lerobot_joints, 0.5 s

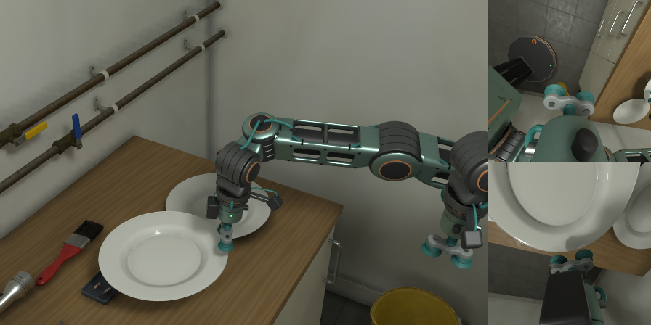R joints 112 15 -25 27 -59 -68 50, 719 -408 156, 11 -3 -99, -24 -97 0, 40. L joints 156 -10 55 77 45 -73 55, 450 -77 346, 0 -7 -100, 71 -70 5, 40. Torso joints 558. Camera 986 500 1019, -26 -77 -58, -96 29 3
{"right_j1.pos": 111.8, "right_j2.pos": 14.6, "right_j3.pos": -24.7, "right_j4.pos": 26.9, "right_j5.pos": -59.3, "right_j6.pos": -68.1, "right_j7.pos": 50.5, "right_grip.pos": 100, "left_j1.pos": 155.8, "left_j2.pos": -9.9, "left_j3.pos": 54.9, "left_j4.pos": 77.0, "left_j5.pos": 45.1, "left_j6.pos": -73.0, "left_j7.pos": 55.3, "left_grip.pos": 100, "t1.pos": 557.8}

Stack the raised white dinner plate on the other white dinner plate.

{"right_j1.pos": 107.3, "right_j2.pos": 15.8, "right_j3.pos": -20.8, "right_j4.pos": 23.3, "right_j5.pos": -52.3, "right_j6.pos": -69.4, "right_j7.pos": 45.1, "right_grip.pos": 0, "left_j1.pos": 155.8, "left_j2.pos": -9.9, "left_j3.pos": 54.9, "left_j4.pos": 77.0, "left_j5.pos": 45.1, "left_j6.pos": -73.0, "left_j7.pos": 55.3, "left_grip.pos": 100, "t1.pos": 557.7}
